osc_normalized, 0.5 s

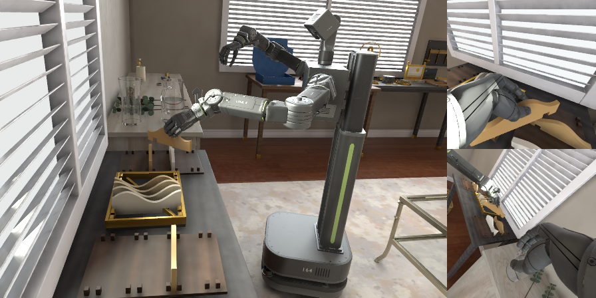R 498 -55 1124, 16 23 -96, 55 79 28, 26, tips 13 20 104, 18 59 105, 3 59 105, -11 59 102, -23 60 92. L 623 481 940, 66 -28 -70, -41 -91 -3, 7, tips 13 -28 105, 18 -48 105, 3 -47 105, -11 -47 102, -23 -46 91. Base. Camera 247 1631 1331, 14 -92 -36, -98 -17 6

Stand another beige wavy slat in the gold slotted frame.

[0.000, 0.000, 0.000, 0.000, 0.000, 0.000, 0.35, 0.000, 0.000, 0.000, 0.000, 0.000, 0.000, 0.000, 0.000, 0.000, 0.000, 0.000, 0.000, 0.000, 0.000, 0.000, 0.098, 0.357, -0.007, 0.021, 0.004, 0.579, 1.00, 0.000, 0.000, 0.000, 0.000, 0.000, 0.000, 0.000, 0.000, 0.000, 0.000, 0.000, 0.000, 0.000, 0.000, 0.000, 0.000, 0.000, 0.000]
